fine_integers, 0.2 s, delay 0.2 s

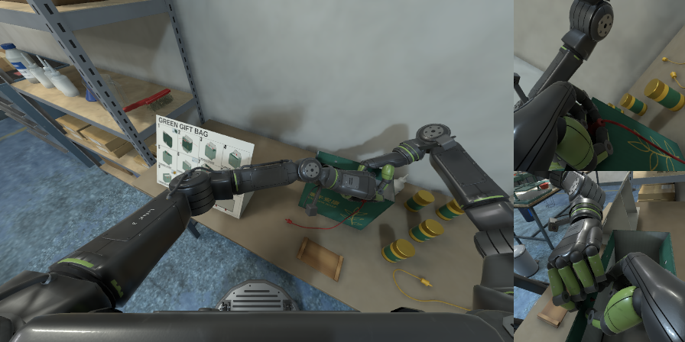R 385 -333 974, -64 29 -71, 42 91 0, 15, tips 15 26 124, 15 68 125, 7 43 74, -10 40 66, -21 39 60. L 366 -331 958, 13 -62 -77, 42 74 -53, 2, tips 20 -34 105, 18 -58 109, 6 -45 64, -10 -43 56, -22 -42 51. Base. Head 0 50. Camera 100 -4 1412, 64 0 -77, 0 -100 0
38508,-33339,97393,-5143,-23206,-2042,1491,1474,2554,12408,1459,6776,12538,671,4314,7372,-991,3987,6580,-2102,3864,6000,36641,-33124,95779,5274,26856,-9039,249,2020,-3405,10550,1826,-5810,10880,627,-4498,6356,-991,-4270,5605,-2179,-4173,5134,0,0,0,-12,8713

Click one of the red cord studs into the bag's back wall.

38296,-33234,97355,-5130,-23215,-2047,1455,1558,2644,12508,1559,6776,12538,665,4322,7391,-999,4036,6549,-2100,3912,5977,37016,-33240,95757,5250,26862,-9035,33,2153,-4210,10240,2018,-4781,10321,626,-4498,6257,-1001,-4278,5585,-2180,-4172,5105,7,-4,-1,3,8707
